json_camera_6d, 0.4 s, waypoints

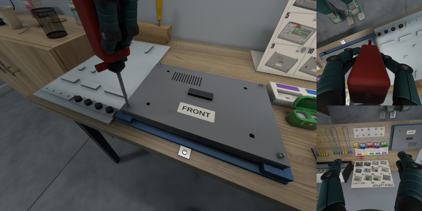R 468 -200 -153, 0 66 75, -93 -28 24, 126, tips 0 -75 146, 12 74 147, -12 74 147. L -71 -97 154, 1 67 74, -70 -52 48, 35, tips 0 26 144, 12 -26 146, -12 -26 146. Base. Head 22 49. Camera 237, 0 -66 -75
{"right": {"position": [0.468, -0.200, -0.153], "rotation": [-0.371, 0.700, -0.610, -0.929, -0.279, 0.244], "gripper": 0.126, "thumb": [0.000, -0.075, 0.146], "index": [0.012, 0.074, 0.147], "middle": [-0.012, 0.074, 0.147]}, "left": {"position": [-0.071, -0.097, 0.154], "rotation": [-0.710, 0.527, -0.467, -0.704, -0.524, 0.480], "gripper": 0.035, "thumb": [0.000, 0.026, 0.144], "index": [0.012, -0.026, 0.146], "middle": [-0.012, -0.026, 0.146]}, "base": [0.000, 0.000, 0.000], "head": [0.379, 0.851]}

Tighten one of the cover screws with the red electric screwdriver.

{"right": {"position": [0.468, -0.200, -0.153], "rotation": [-0.370, 0.699, -0.611, -0.929, -0.278, 0.244], "gripper": 0.126, "thumb": [0.000, -0.075, 0.146], "index": [0.012, 0.074, 0.147], "middle": [-0.012, 0.074, 0.147]}, "left": {"position": [-0.071, -0.095, 0.158], "rotation": [-0.711, 0.527, -0.467, -0.704, -0.524, 0.480], "gripper": 0.020, "thumb": [0.000, -0.018, 0.118], "index": [0.012, 0.013, 0.127], "middle": [-0.012, 0.013, 0.127]}, "base": [0.001, 0.000, 0.000], "head": [0.379, 0.851]}
